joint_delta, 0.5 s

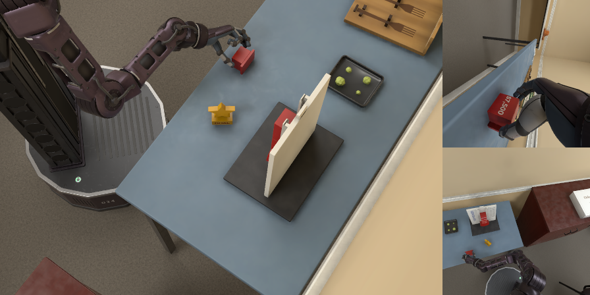R joints 13 25 -51 92 -33 -49 9, 504 -118 41, 58 -56 -59, 69 72 0, 59, tips 13 3 105, 20 73 105, 5 75 106, -8 33 55, -18 33 50. Torso joints 725. Base. Camera 354 -907 1360, 4 37 -93, 98 -18 -3

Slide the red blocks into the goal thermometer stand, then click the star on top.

R496491502475482518516486t500506500i500490500m500490500r500500499l500500500 B500500500
